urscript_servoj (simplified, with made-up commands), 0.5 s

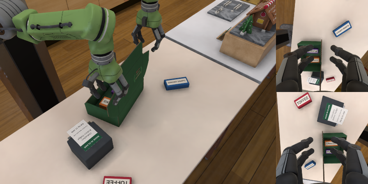R joints -8 17 63 26 132 133 -46, 602 -118 1058, 0 1 -100, -100 -9 0, 47, tips 18 -31 147, 18 32 147, -18 32 147, -18 -32 147. L joints -1 6 72 31 128 138 -46, 573 184 1059, 0 -2 -100, 100 9 0, 46, tips 18 31 147, 18 -31 147, -18 -31 147, -18 31 147. Torso joints 834. Base. Camera 920 -456 1570, -35 57 -74, 85 52 -1
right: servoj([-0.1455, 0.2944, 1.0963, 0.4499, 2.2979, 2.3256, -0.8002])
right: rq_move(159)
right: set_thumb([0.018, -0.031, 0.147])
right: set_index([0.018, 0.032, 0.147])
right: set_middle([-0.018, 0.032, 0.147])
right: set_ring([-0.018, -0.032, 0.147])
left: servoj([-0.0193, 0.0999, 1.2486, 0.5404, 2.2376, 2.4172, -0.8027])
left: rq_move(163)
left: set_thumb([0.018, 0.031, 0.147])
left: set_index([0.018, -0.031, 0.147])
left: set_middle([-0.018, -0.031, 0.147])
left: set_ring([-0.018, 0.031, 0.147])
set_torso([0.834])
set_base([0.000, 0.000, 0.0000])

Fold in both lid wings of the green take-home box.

right: servoj([-0.1184, 0.2824, 1.0400, 0.4895, 2.3953, 2.2783, -0.7900])
right: rq_move(199)
right: set_thumb([0.018, -0.020, 0.147])
right: set_index([0.018, 0.023, 0.147])
right: set_middle([-0.018, 0.021, 0.147])
right: set_ring([-0.018, -0.020, 0.147])
left: servoj([0.0074, 0.0663, 1.1915, 0.6130, 2.3431, 2.3609, -0.7636])
left: rq_move(199)
left: set_thumb([0.018, 0.021, 0.147])
left: set_index([0.018, -0.022, 0.147])
left: set_middle([-0.018, -0.021, 0.147])
left: set_ring([-0.018, 0.022, 0.147])
set_base([0.000, 0.000, -0.0001])
